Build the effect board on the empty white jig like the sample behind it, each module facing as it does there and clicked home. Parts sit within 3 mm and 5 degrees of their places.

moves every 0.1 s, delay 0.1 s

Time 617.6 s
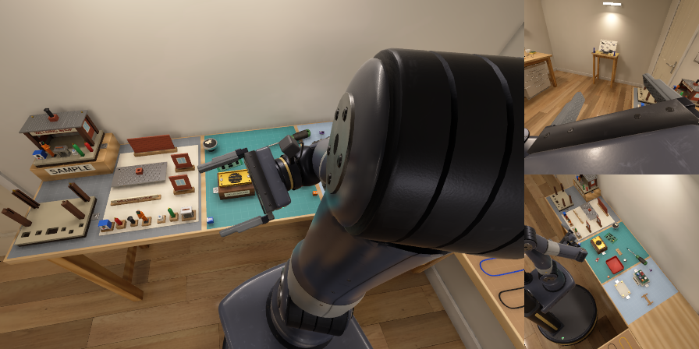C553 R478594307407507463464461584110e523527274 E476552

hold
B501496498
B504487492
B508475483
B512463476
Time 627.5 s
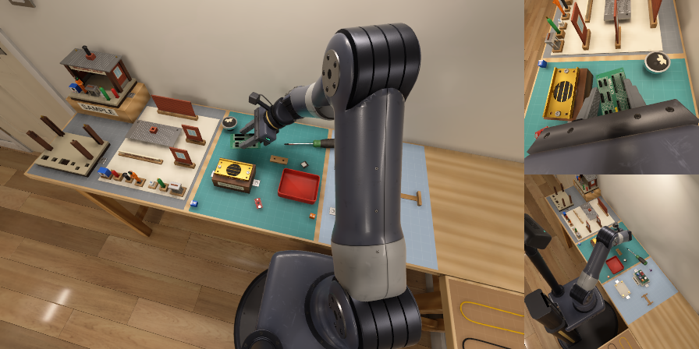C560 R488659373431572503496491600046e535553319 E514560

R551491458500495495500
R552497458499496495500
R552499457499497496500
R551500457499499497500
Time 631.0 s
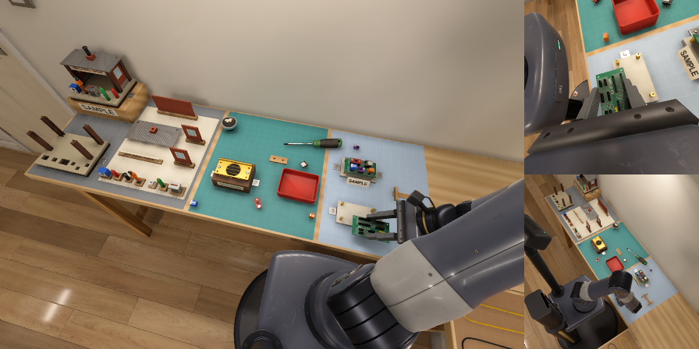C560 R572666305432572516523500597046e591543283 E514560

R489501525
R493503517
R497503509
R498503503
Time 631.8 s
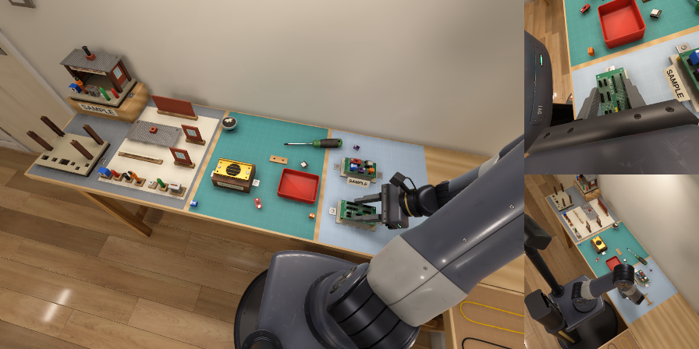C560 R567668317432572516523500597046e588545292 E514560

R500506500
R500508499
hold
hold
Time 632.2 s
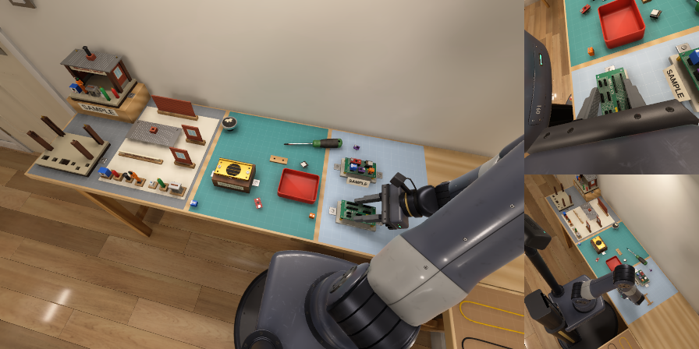C560 R568668317432571516523500597046e590545292 E514560

R500503500
R500499499
R501497499
R501496499
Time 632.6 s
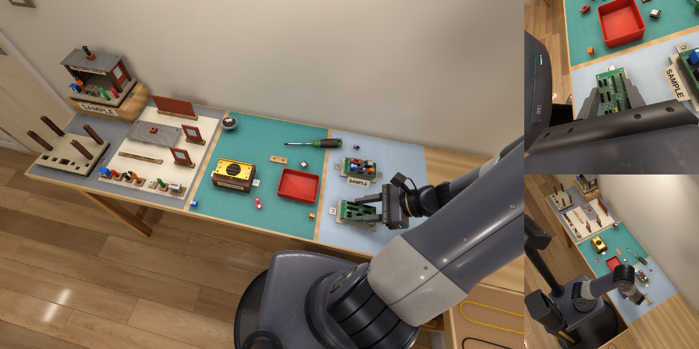C560 R568668317432572516523500597046e589545292 E514560

hold
hold
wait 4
R500500499
R500501499
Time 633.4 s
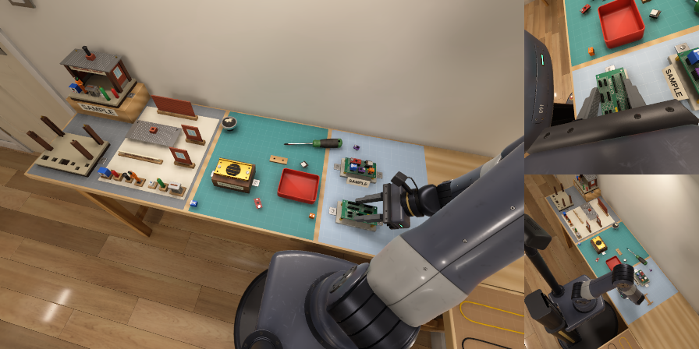C560 R568667317433572516523500597046e588544291 E514560

R500502499
R500503499
R500504500
R500504500
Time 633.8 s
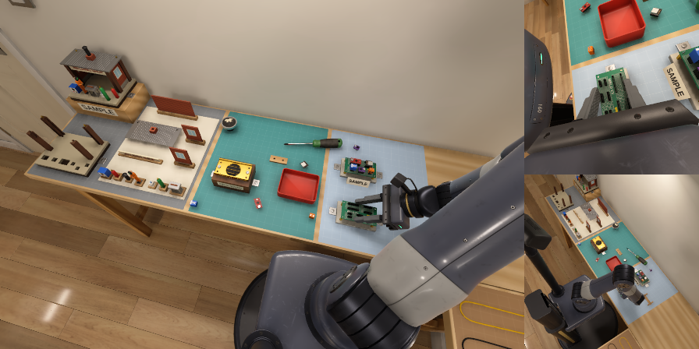C560 R568668316433572516523500597046e589545291 E514560

R500505500
R499504499
R499502499
R500501499
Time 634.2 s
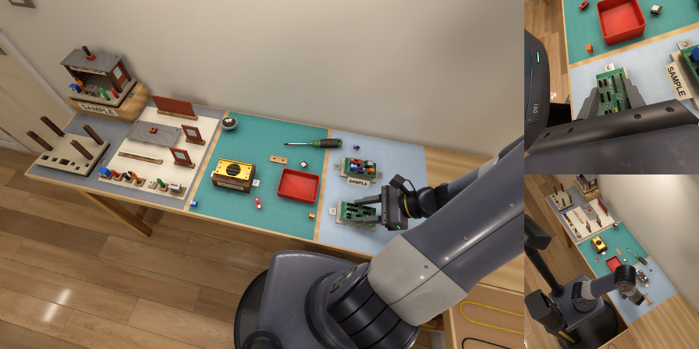C560 R568670317432572516523500597046e590546293 E514560

hold
hold
R500501499500500500510
R500501499500500500509
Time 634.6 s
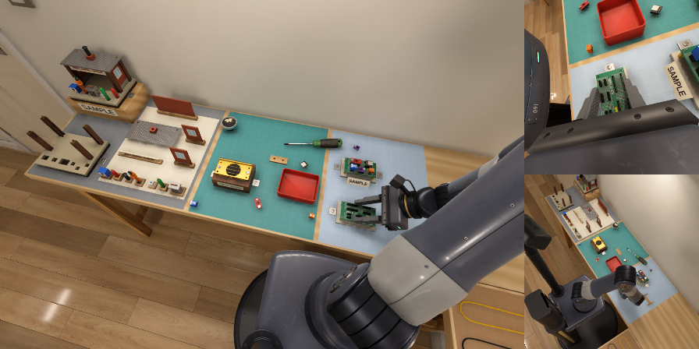C560 R568670317432572516523500597046e590546293 E514560

hold
hold
hold
hold
R500490500501500497500
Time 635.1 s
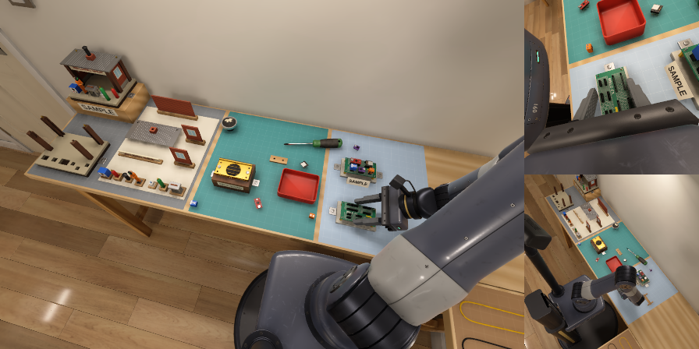C560 R568670316432572516523500597055e591547293 E514560

R501481503503500495500
R504476517504501494500
R508478534504502495489
R511485549502504497500
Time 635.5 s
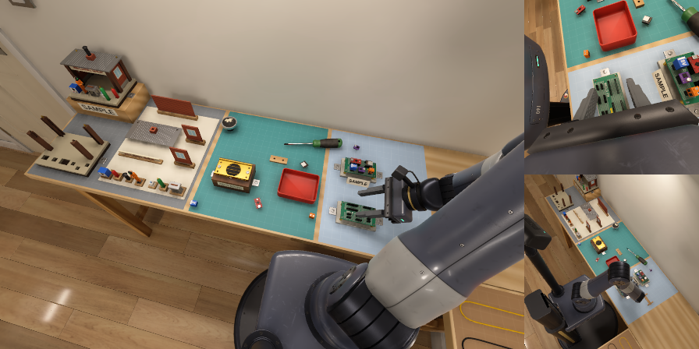C560 R569663322438576520524494597055e584540289 E514560

R513492560501507499500
R514497564500509501500
R514499565499509502500
R514500565499510503500
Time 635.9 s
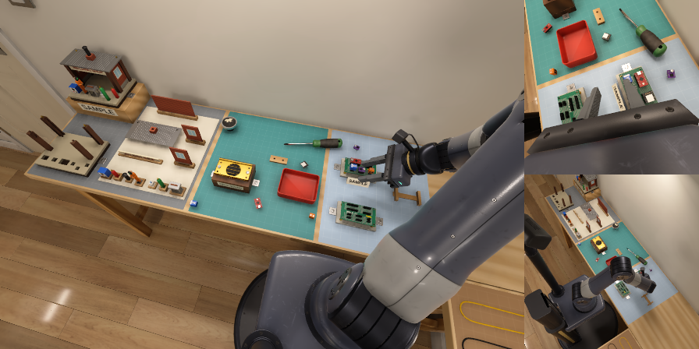C560 R575660347441577526533494594044e580542296 E514560

R514501564500511503500
R512504556500510504500
R510507546500509504500
R507510529499506503500
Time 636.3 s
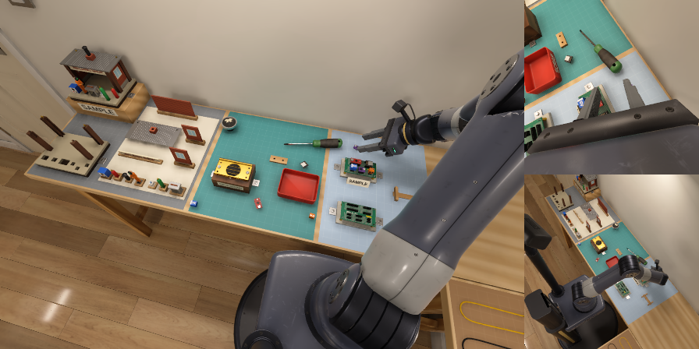C560 R581661373442574533547498588044e583552307 E514560

R504512514499503502500
R502508504
hold
hold
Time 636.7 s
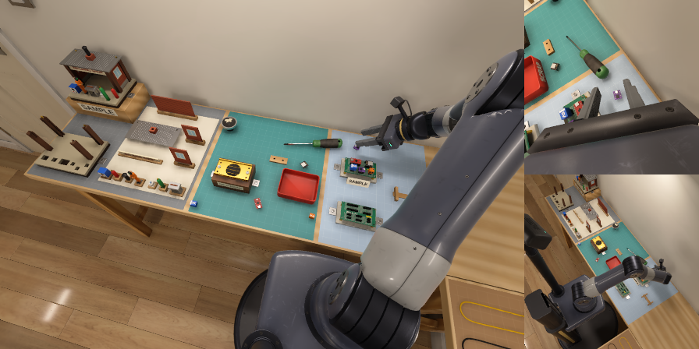C560 R582665379441573534550500587044e585558313 E514560

hold
hold
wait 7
R500507500500501500500
R500516501500501500490
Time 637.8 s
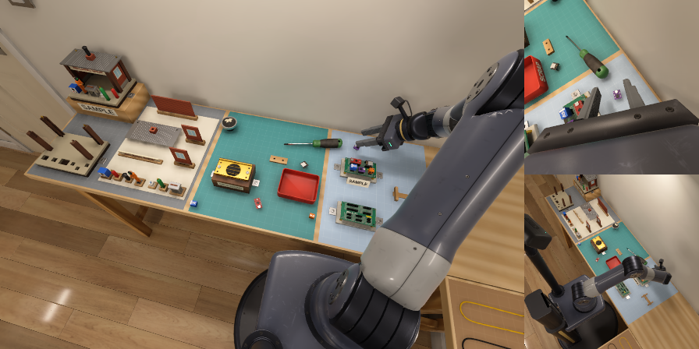C560 R583665379441573535550500586044e585558313 E514560

R500521501
R500520501500501500488
R500515500
R499509499500500500500
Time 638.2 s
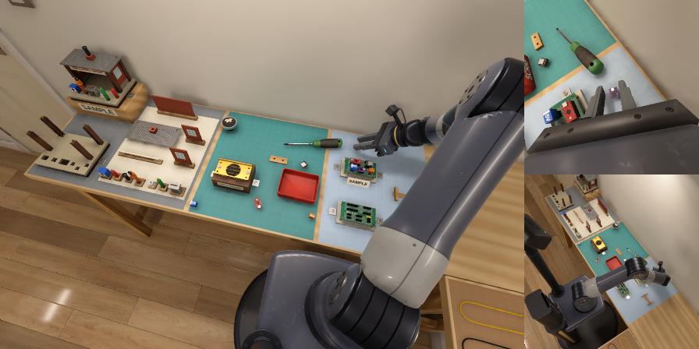C560 R583674380442573535552500586027e587563316 E514560

hold
R500501499
hold
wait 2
R500499499500500500473
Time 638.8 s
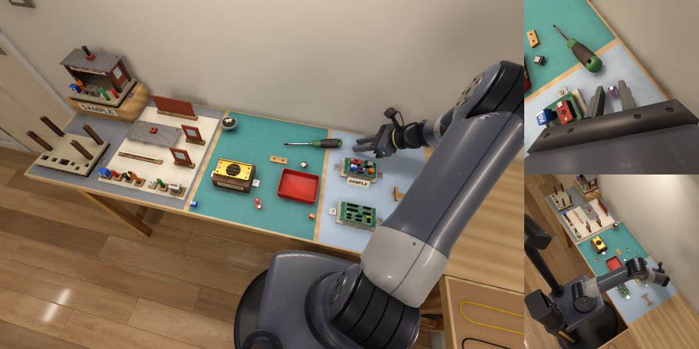C560 R583676380442573535551500586027e588565317 E514560

hold
hold
hold
hold
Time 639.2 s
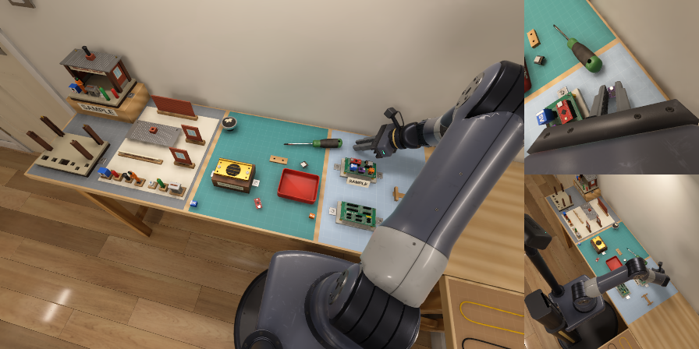C560 R583676380442573535551500586016e588565317 E514560

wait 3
R499490499501500499500
R499479499502501499500
R499470496502506499500
R499468493500512499500
R498474489497520501500
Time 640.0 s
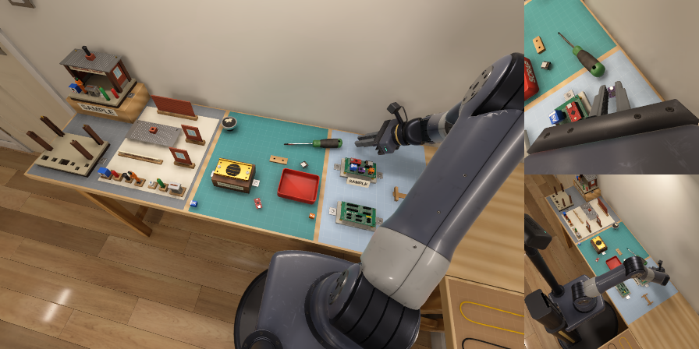C560 R582668379444573539555498584016e585559313 E514560

R496483485494525503500
R496491483493527504500
R496494482493528505500
R496495481493528505500
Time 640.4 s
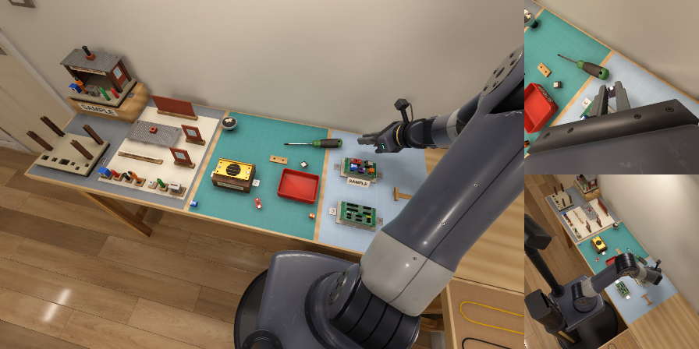C560 R581661374457575550580505560016e579547304 E514560

R496497481493527504500
R496498481492528504500
R496499480493527504500
R496500479494527503500
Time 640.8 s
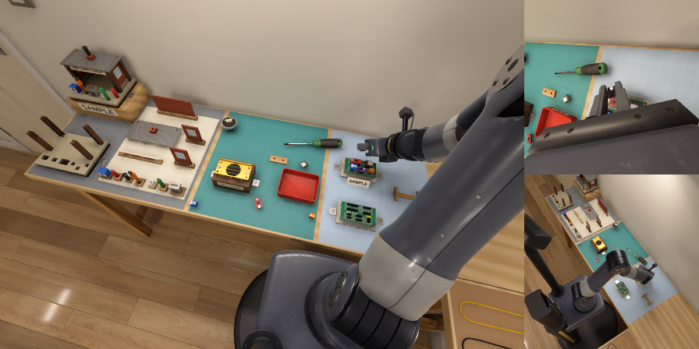C560 R579659366475579556597516521016e571539297 E514560

R496500478494528503500
R496500478494528503500
R495501477494528502500
R495501476495529502500
